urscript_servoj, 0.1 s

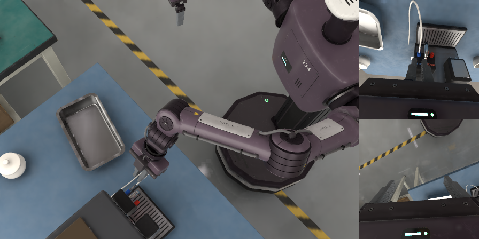R joints -6 146 26 105 -84 56 125, 408 -309 364, 0 0 -100, 0 100 0, 110. L joints 115 8 -120 67 -69 3 169, 684 100 189, 47 17 -86, -35 94 0, 10. Torso joints 646. Base. Camera 675 366 1320, -14 -32 -94, -92 38 1
servoj([-0.1039, 2.5397, 0.4547, 1.8239, -1.4655, 0.9829, 2.1741]) # right
rq_move(0) # right
servoj([2.0057, 0.1435, -2.0958, 1.1755, -1.2020, 0.0518, 2.9521]) # left
rq_move(231) # left
set_torso([0.646])
set_base([0.000, 0.000, 0.0000])

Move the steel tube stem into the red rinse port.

servoj([-0.1029, 2.5394, 0.4546, 1.8245, -1.4660, 0.9831, 2.1738]) # right
servoj([1.9255, 0.1557, -2.0624, 1.1398, -1.1897, -0.0171, 2.9083]) # left
set_base([0.000, 0.000, -0.0002])
